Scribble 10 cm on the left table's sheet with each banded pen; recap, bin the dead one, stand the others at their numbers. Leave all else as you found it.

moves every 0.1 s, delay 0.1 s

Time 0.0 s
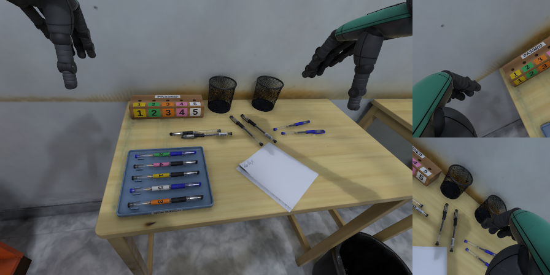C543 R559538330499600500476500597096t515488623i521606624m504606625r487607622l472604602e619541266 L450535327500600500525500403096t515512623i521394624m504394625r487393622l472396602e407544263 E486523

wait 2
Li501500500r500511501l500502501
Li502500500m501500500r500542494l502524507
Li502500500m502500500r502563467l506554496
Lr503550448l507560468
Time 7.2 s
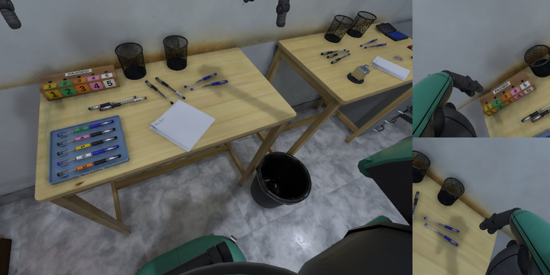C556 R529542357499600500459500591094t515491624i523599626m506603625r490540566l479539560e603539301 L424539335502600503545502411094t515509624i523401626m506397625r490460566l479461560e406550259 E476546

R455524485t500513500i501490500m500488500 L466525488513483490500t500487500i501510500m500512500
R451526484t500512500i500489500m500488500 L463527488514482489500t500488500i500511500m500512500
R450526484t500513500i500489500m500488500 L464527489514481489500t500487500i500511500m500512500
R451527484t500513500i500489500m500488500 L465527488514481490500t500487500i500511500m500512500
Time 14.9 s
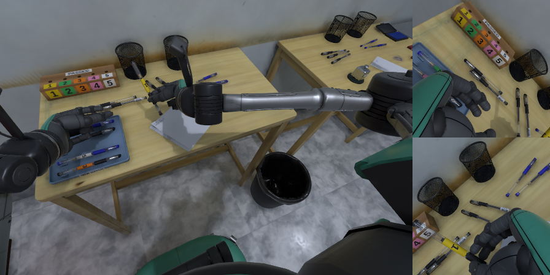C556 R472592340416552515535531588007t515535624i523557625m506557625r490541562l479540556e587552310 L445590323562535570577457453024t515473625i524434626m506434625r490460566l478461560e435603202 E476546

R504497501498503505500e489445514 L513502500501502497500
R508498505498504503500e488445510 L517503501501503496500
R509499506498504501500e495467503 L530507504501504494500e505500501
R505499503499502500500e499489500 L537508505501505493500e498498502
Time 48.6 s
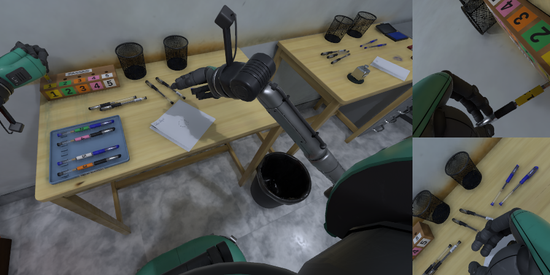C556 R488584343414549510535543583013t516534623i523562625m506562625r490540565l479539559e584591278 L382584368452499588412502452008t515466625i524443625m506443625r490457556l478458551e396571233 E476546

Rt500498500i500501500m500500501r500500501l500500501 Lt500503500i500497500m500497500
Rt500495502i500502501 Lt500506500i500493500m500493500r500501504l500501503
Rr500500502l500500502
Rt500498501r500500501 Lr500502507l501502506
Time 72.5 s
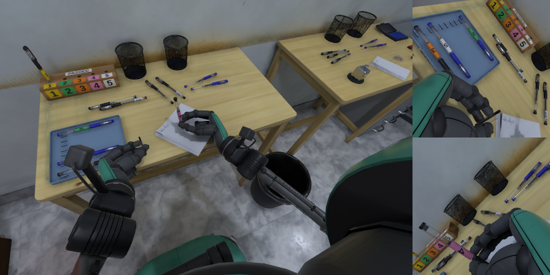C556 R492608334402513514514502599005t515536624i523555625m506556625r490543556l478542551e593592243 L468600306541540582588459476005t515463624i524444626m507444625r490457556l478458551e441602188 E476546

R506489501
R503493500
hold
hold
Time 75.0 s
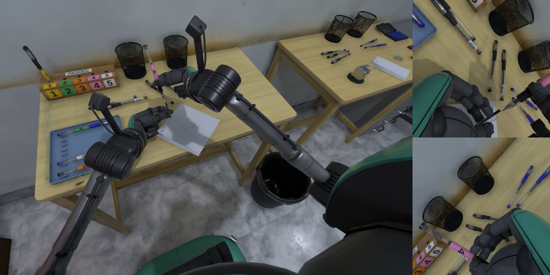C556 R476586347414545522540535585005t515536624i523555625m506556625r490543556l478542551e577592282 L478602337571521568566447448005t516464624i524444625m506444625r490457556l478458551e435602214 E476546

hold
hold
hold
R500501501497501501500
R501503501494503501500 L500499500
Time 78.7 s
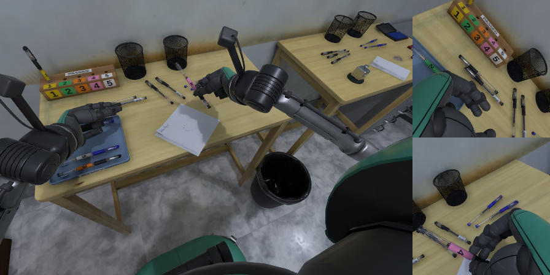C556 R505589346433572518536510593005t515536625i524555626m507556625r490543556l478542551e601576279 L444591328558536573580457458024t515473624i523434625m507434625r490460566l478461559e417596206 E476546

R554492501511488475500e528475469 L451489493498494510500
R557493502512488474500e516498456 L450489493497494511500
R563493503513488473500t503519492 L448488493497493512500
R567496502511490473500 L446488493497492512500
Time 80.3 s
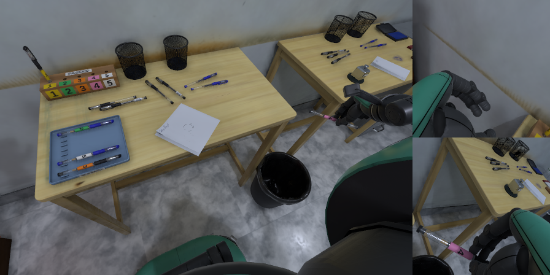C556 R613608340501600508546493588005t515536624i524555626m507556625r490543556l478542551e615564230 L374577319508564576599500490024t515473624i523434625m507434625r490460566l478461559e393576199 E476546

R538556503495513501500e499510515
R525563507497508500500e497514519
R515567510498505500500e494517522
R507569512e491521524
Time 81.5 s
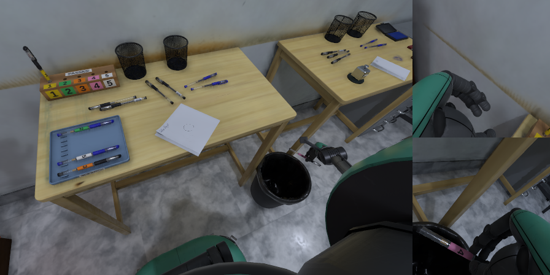C556 R630685349500600500561501580005t515536624i524555626m507556625r490543556l478542551e598587262 L375577319508564576599500490024t515473624i523434625m507434625r490460566l478461559e393576199 E476546

R499508503
hold
Rt504519493
Rt504518494m499492497
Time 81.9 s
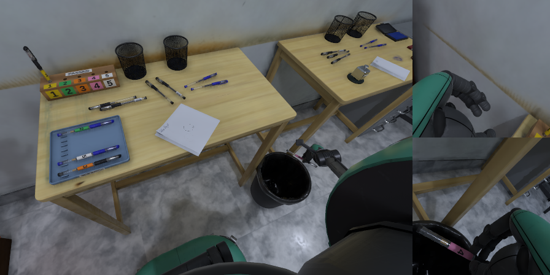C556 R630689351500600500560500580005t515536624i524555626m507556625r490543556l478542551e594589268 L375577319508564576599500490024t515473624i523434625m507434625r490460566l478461559e393576199 E476546

Rt501508498i499496499m500497499
Rt499500500i500501500m500501500
Rt499499500
Rt500499500i500502500m500502500
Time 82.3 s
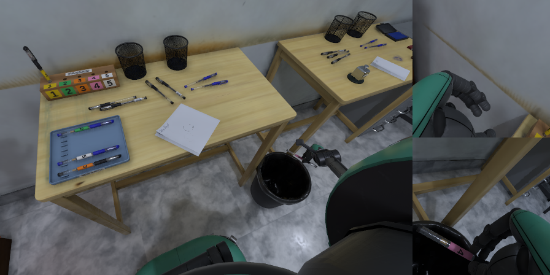C556 R630689351500600500560500580008t515534625i524556626m507558626r490543556l478542551e594589268 L375577319508564576599500490024t515473624i523434625m507434625r490460566l478461559e393576199 E476546

Rt500498500i500502500m500502500
Rt500497500i500504500m500504500
Ri500506500r500498504l500499504
Rt500499500i500504500l500499503
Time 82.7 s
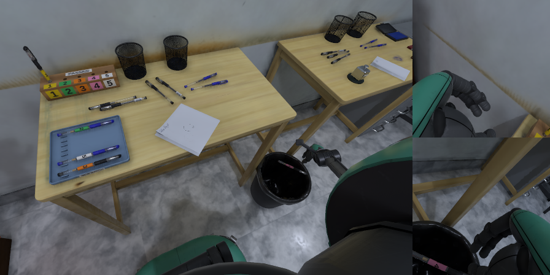C556 R630689351500600500560500580014t515532625i524559626m507561626r490543556l478542551e594589268 L375577319508564576599500490024t515473624i523434625m507434625r490460566l478461559e393576199 E476546

Rr500498507l501498505
Rr500500504l500500503
Rr500500502l500500503
R501500500500501500500r500500502l500500502e494506498
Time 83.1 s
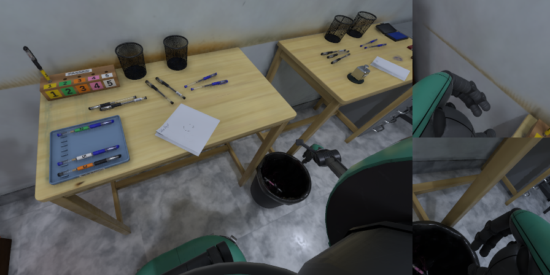C556 R630689351500600500560500580016t515531625i524562626m507562626r490541562l478540556e594589268 L375577319508564576599500490024t515473624i523434625m507434625r490460566l478461559e393576199 E476546

Re489509497
R501500499r500500502l501500501e488509498
R501494499r500500502l501500501e492506493
R500483496
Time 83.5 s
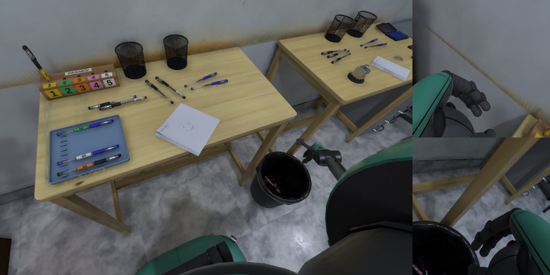C556 R630689350500600500561500579016t515531625i524562626m507562626r490541564l478540558e591591267 L375577319508564576599500490024t515473624i523434625m507434625r490460566l478461559e393576199 E476546

R499467494l500500501
R498450491l500499501
R497438490
R496432488500499500500
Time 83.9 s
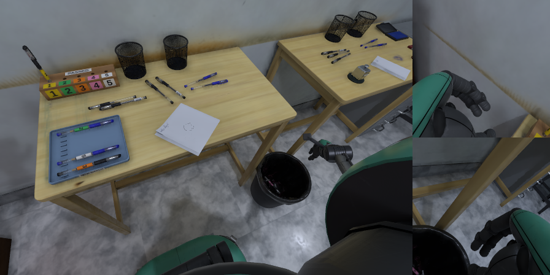C556 R630673348500600500561499579016t515531625i524562626m507562626r490541566l478539559e594592255 L375577319508564576599500490024t515473624i523434625m507434625r490460566l478461559e393576199 E476546

R496430488
R496430488
R495431488
R492431489500499501500
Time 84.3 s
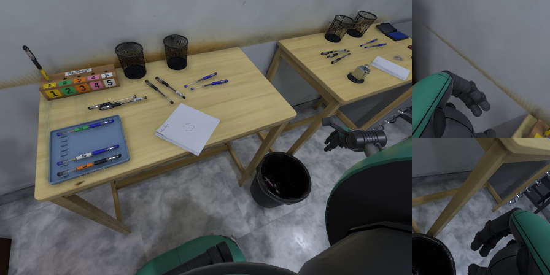C556 R629644343501600501561499579016t515531625i524562626m507562626r490541566l478539560e601586240 L375577319508564576599500490024t515473624i523434625m507434625r490460566l478461559e393576199 E476546

R487432490501496500500
R477434493502493500500e510485486
R466440497504489499500e508487489
R454448501506485498500e505491492
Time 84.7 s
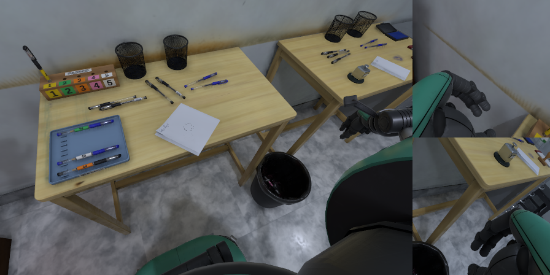C556 R622617339501600504556496583016t515531625i524562626m507562626r490541566l478539560e605580233 L375577319508564576599500490024t515473624i523434625m507434625r490460566l478461559e393576199 E476546

R445457505507481498500
R439465508508479498500
R436470510509477498500
R435473510509477498500
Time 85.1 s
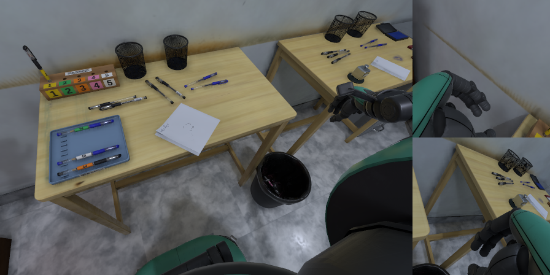C556 R599599342503599515531484594016t515531625i524562626m507562626r490541566l478539560e606577230 L375577319508564576599500490024t515473624i523434625m507434625r490460566l478461559e393576199 E476546

R434475510509477499500e507496513
R435477509508479499500e509495518
R435481507507481499500
R435485505505484499500
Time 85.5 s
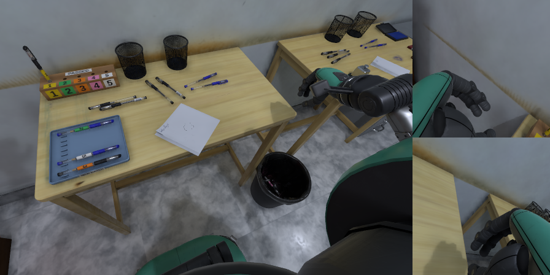C556 R573590346499596527501473596016t515531625i524562626m507562626r490541566l478539560e609576236 L375577319508564576599500490024t515473624i523434625m507434625r490460566l478461559e393576199 E476546

R436490504502486499500
R437494503500489499500
R438498501498491500500
R439500497497494500500
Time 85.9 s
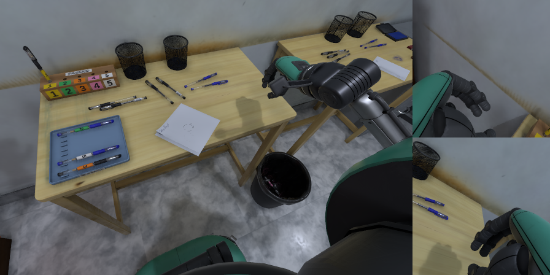C556 R546586348496596529483470594016t515531625i524562626m507562626r490541566l478539560e611575252 L375577319508564576599500490024t515473624i523434625m507434625r490460566l478461559e393576199 E476546

R441502494496495499500e490492560
R444503495495496499500e479500557
R445504496495497500500e465513550
R443504497495497500500e453522542
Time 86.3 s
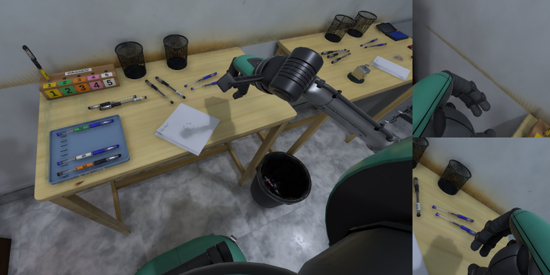C556 R523587345496597524477476594016t515531625i524562626m507562626r490541566l478539560e607572276 L375577319508564576599500490024t515473624i523434625m507434625r490460566l478461559e393576199 E476546

R441504496495496499500e444526536
R440503496495495499500e443520532
R440504495495496499500e444513529
R441504495495496499500
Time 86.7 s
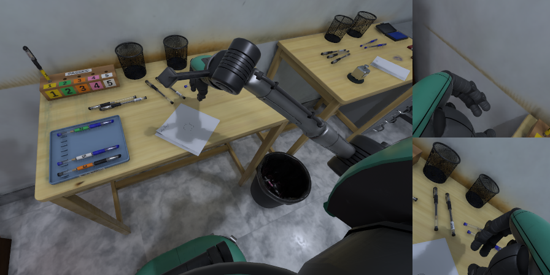C556 R498589343497599516472483594016t515531625i524562626m507562626r490541566l478539560e585581292 L375577319508564576599500490024t515473624i523434625m507434625r490460566l478461559e393576199 E476546

R441503496495496499500
R442503496496496500500
R442504496496496500500
R442504495495496500500
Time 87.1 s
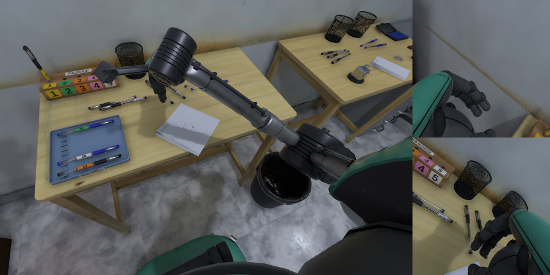C556 R474591341498600510466490594016t515531625i524562626m507562626r490541566l478539560e561583300 L375577319508564576599500490024t515473624i523434625m507434625r490460566l478461559e393576199 E476546

R441504495495496499500
R441505495495496499500e454483509
R442508495496497500500e458479509
R446515494497498500500e460485500
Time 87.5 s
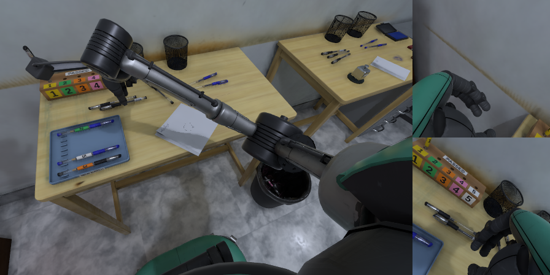C556 R450593339501600503461498592016t515531625i524562626m507562626r490541566l478539560e539580303 L375577319508564576599500490024t515473624i523434625m507434625r490460566l478461559e393576199 E476546

R450524491497498501500e463494491
R457533488e470500486
R467537488e480499490
R481534491500500501500e492499496
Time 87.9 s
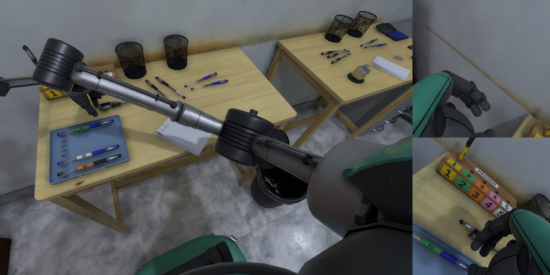C556 R430603334502600500459501591016t515531625i524562626m507562626r490541566l478539560e523575301 L375577319508564576599500490024t515473624i523434625m507434625r490460566l478461559e393576199 E476546

R493526497e499501498
R499515500 L501500500
hold
hold
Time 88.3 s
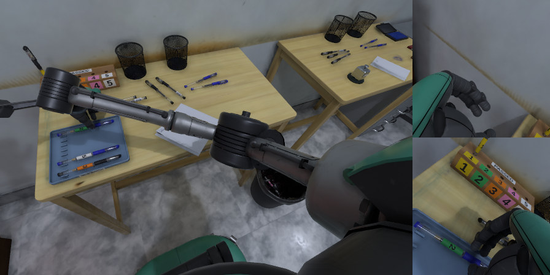C556 R426612333501600500459500591016t515531625i524562626m507562626r490541566l478539560e521575299 L375577319508564576599500490024t515473624i523434625m507434625r490460566l478461559e393576199 E476546

hold
R502506501499503501500
R502511501499505501500
R501512500499505500500e499501499
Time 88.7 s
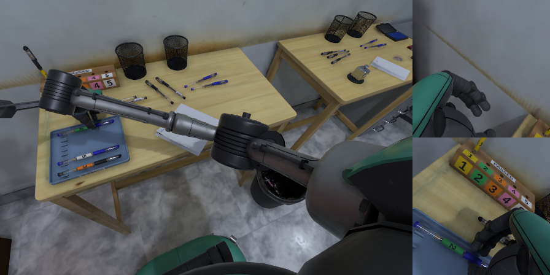C556 R427614333500600499461501592016t515531625i524562626m507562626r490541566l478539560e521575299 L375577319508564576599500490024t515473624i523434625m507434625r490460566l478461559e393576199 E476546

R499508498500503500500e499498502
R499506497500502500500e499497502
R499505497500502500500e499497502
hold
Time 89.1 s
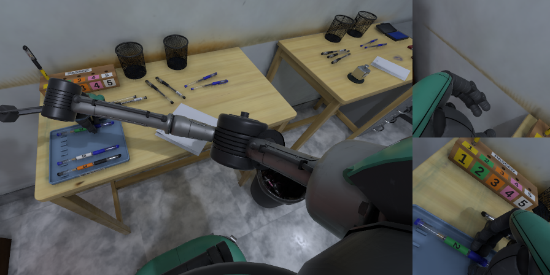C556 R427617332500600499465501594016t515531625i524562626m507561625r490541566l478539560e521575299 L375577319508564576599500490024t515473624i523434625m507434625r490460566l478461559e393576199 E476546

Rm500502500
Rt501500500i499500499
hold
hold
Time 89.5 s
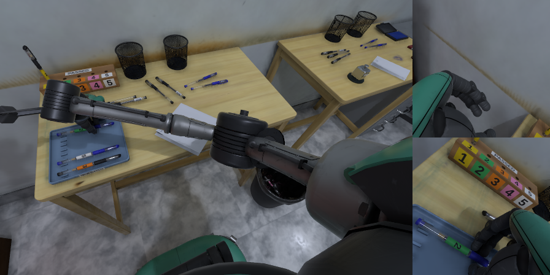C556 R426617332500600499466501594015t514532624i523562625m507562625r490541566l478539560e520574299 L375577319508564576599500490024t515473624i523434625m507434625r490460566l478461559e393576199 E476546

Rt501503500i500498500m500499500
Rt501505500i500497500m500496500
Ri500496500
Rt501506499i500496500m500496500
Rt500506499i500496500m500496500
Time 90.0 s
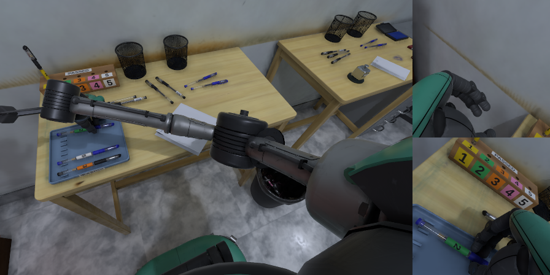C556 R426617332500600499466501594010t515534625i523559625m507559625r490541566l478539560e520574299 L375577319508564576599500490024t515473624i523434625m507434625r490460566l478461559e393576199 E476546

Rt500501499i500498500m500501500
Rt501504498i500499499m500499499r500500499l501500499
Rr500500498l501501498
Rt501505499r500500497
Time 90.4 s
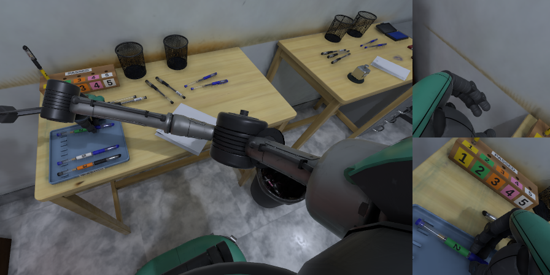C556 R426617332500600499466501594008t515535624i524558625m507558625r490541566l479539559e520574299 L375577319508564576599500490024t515473624i523434625m507434625r490460566l478461559e393576199 E476546

R500498500l500500498
R500493500
R501483500499502503500
R503475500498505507500 L502500500
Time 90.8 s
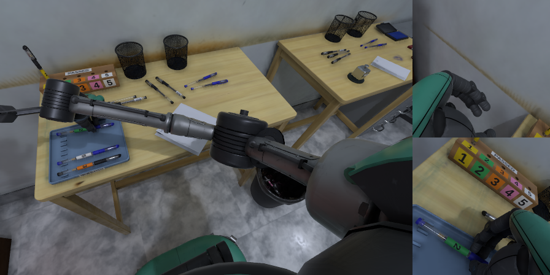C556 R427616332500600499466501594007t515536624i524558625m507558625r490540563l479539557e520574299 L375577319508564576599500490024t515473624i523434625m507434625r490460566l478461559e393576199 E476546

R511472502497509511500 L511501501500502498500
R520474504496513515500 L523504502501504495500
R528480506495514517500t500503500r500501499l500501499 L537507504502505492500
R532487507495515518500e539517499 L546509505503506491500
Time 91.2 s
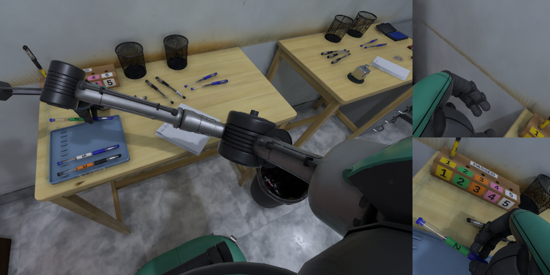C556 R430606333485599496478500598007t515536624i524558625m507558625r490540563l479539557e527577301 L379578319512563576599497487024t515473624i523434625m507434625r490460566l478461559e394577199 E476546

R534491507495515518500 L551510506503507490500
R534492506495514518500 L552510506503508489500e512512504
R534493506495514517500 L552510506503508489500e512512505
R534493506495515517500 L552511506503508489500e514514505
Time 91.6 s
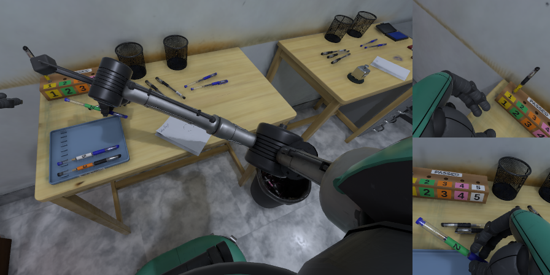C556 R442601335459591495498504600007t515536625i524558625m507558625r490541562l478540556e543584299 L400582322528557577596484477024t515473624i523434625m507434625r490460566l478461559e399583201 E476546

R534493506495515518500 L552511506502508489500e517515506
R533493505495514518500 L551511506503508489500e518515506
R533493505495514518500 L551510506503508489500e519514505
R533495505495514518500 L551511506503508489500e519514506
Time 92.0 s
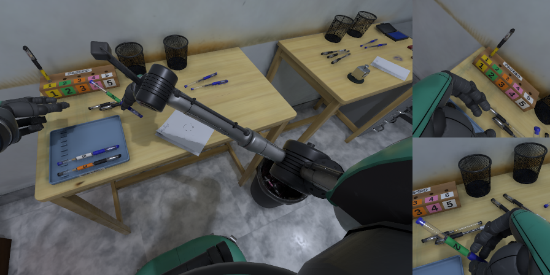C556 R455597338436577501517513598007t515536625i524558625m507558625r490541562l478540556e558590293 L422586325545548575589470466024t515473624i523434625m507434625r490460566l478461559e406589203 E476546

R533493505496515518500 L552510506503508489500e520513506
R532494505495515517500 L552512506503507489500e521513506
R532493505495514518500 L551511506503507489500
R531494504496514517500e525504473 L550511507503507490500
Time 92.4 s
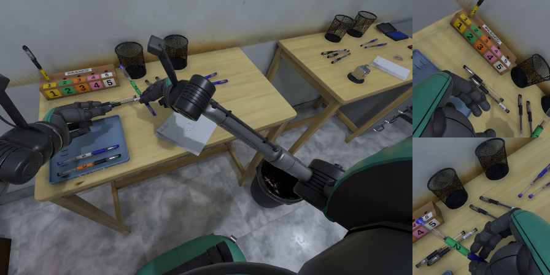C556 R468594341420559512533526591007t515536625i524558625m507558625r490541562l478540556e571594283 L444590327559537571579459455024t515473624i523434625m507434625r490460566l478461559e415595206 E476546

R526495503496512515500 L548510509502507491500
R519496503497509511500 L543510511502506493500
R510498502499505506500 L536509514501503495500
L529508517501501497500
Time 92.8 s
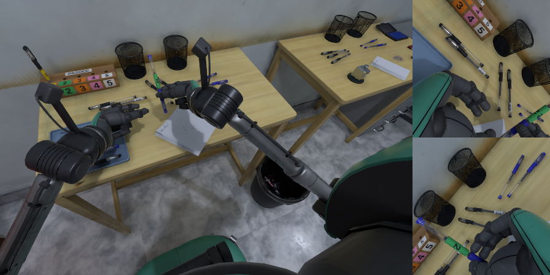C556 R479591343412542523541539583007t515536625i524558625m507558625r490541562l478540556e579595273 L465595331570526566569451447024t515473624i523434625m507434625r490460566l478461559e424600210 E476546

L524506518500501499500e516502519
L519506516e511500517
L510503509
hold
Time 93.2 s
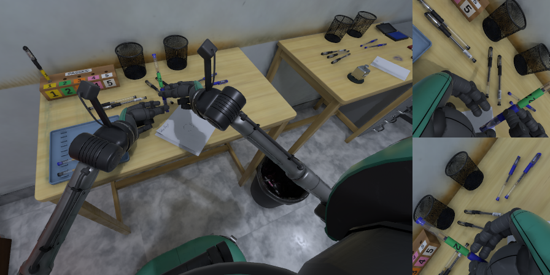C556 R480591343412541525541540582007t515536625i524558625m507558625r490541562l478540556e580595272 L475598338572524565567449445024t515473624i523434625m507434625r490460566l478461559e432601217 E476546

L500500500
L500500500
R500500500
hold
Lt500497500i500503500m500503500
L501498499499499499500t500495500i500505500m500505500
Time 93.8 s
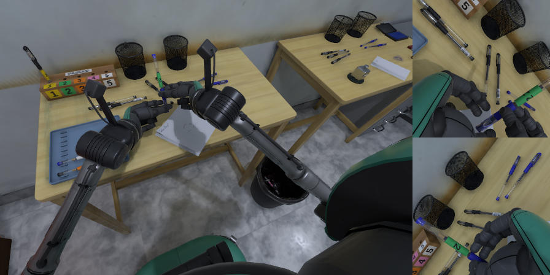C556 R480591343412541525541540582007t515536625i524558625m507558625r490541562l478540556e579595272 L476598339572524565567449445024t515473624i523434625m507434625r490460566l478461559e432601218 E476546

L501498498498499498500t500495500i500505500m500505500
L501498498t500495500i500505500m500505500
L501499499499500500500t500495500i500505500m500505500
Rt500504499 Lt500495500i500505500m500505500
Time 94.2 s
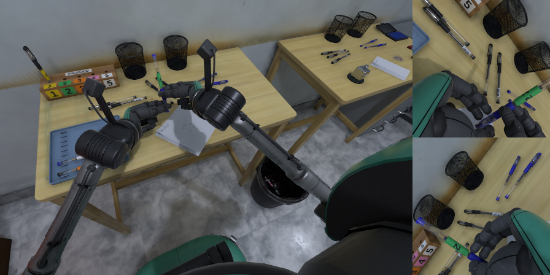C556 R480591343412541525541540582007t515536625i524558625m507558625r490541562l478540556e579596272 L476598339572524565566447447011t515467625i523440626m507440625r490460566l478461559e433601218 E476546

Lt500495500i500506500m500505500
Lt500498499i500502499m500501499
Lt501491497i499504498m499503498r500500499l501500499
Lt501484494i498507497m499506497r500500497l501500497
